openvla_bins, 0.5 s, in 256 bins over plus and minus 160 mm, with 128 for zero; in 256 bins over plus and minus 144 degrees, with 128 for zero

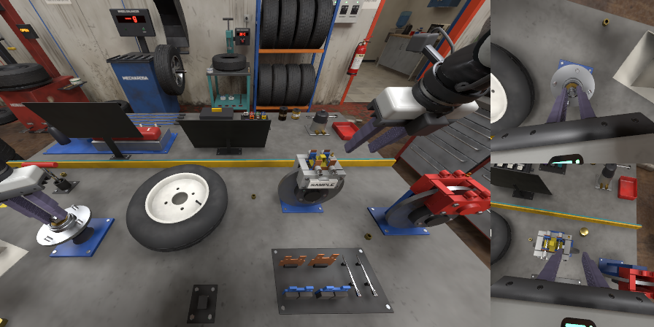R 290 -42 407, 0 37 93, 100 -1 0, 50. L -555 154 475, 1 73 68, -92 28 -28, 23. Base. Head 0 43. Camera 1376, 0 -73 -68

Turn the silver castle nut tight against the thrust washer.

128 128 128 128 128 128 99 128 128 128 128 133 133 68 128 128 128 128 128
